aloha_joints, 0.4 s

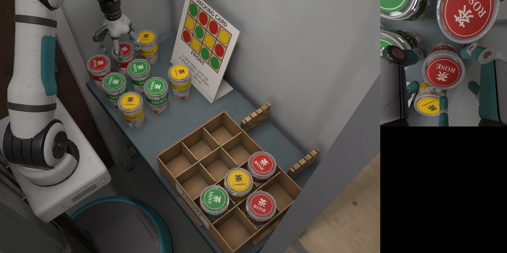R joints -43 40 95 0 45 -11, 477 392 163, 0 0 -100, 58 81 0, 99, tips 0 -57 147, 55 -18 147, 34 46 147, -34 46 146, -54 -18 146. Torso joints 799. Base. Camera 121 -552 1155, 30 43 -85, 80 -60 -2
[-0.754, 0.692, 1.658, -0.003, 0.792, -0.191, 0.62, 0.000, -0.057, 0.147, 0.055, -0.018, 0.147, 0.034, 0.046, 0.147, -0.034, 0.046, 0.146, -0.054, -0.018, 0.146, 0.799, 0.000, 0.000, 0.000]

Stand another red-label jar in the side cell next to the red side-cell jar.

[-0.756, 0.696, 1.657, 0.000, 0.783, -0.192, 0.63, 0.000, -0.057, 0.147, 0.055, -0.018, 0.147, 0.033, 0.047, 0.147, -0.034, 0.047, 0.146, -0.055, -0.018, 0.146, 0.799, 0.000, 0.000, 0.000]
